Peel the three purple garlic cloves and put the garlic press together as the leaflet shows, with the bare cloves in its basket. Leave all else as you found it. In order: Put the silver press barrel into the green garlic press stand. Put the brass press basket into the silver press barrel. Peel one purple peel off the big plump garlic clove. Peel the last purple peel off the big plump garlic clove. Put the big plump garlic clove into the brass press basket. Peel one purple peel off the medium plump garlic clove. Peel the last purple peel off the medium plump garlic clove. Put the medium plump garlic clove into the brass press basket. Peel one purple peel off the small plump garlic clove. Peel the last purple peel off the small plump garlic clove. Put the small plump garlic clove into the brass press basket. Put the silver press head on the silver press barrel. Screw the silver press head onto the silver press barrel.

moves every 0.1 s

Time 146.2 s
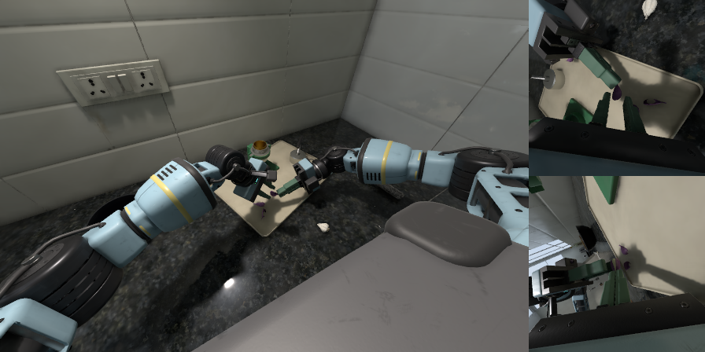C544 R514613344415538464540591502000e613562315 L506612346548584525457548424023e435569269 E473545

hold
L500499500499500501500
hold
L500500500
L500501500
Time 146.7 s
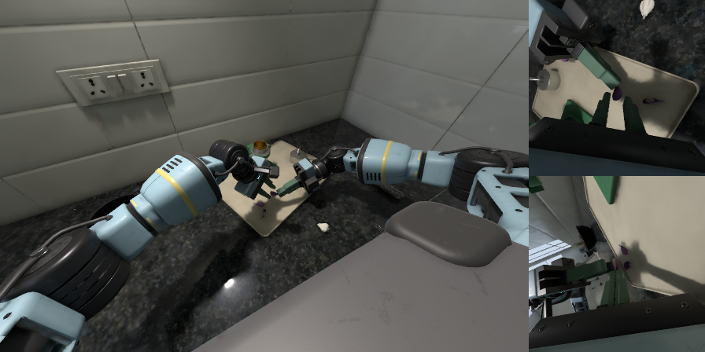C544 R514613344415538464540591502000e613562315 L506612346546586522455544423023e438567270 E473545

L501503501
L502505501
L503506501
L502506501
hold
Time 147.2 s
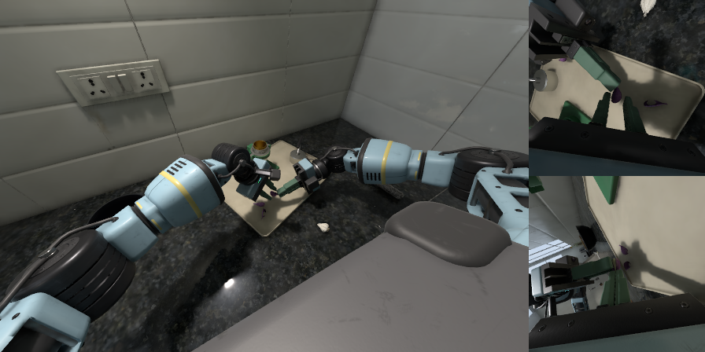C544 R514613344415538464540591502000e613562315 L507615347546586522455544423023e439568270 E473545

hold
L500500500500500500476
hold
hold
L500500500
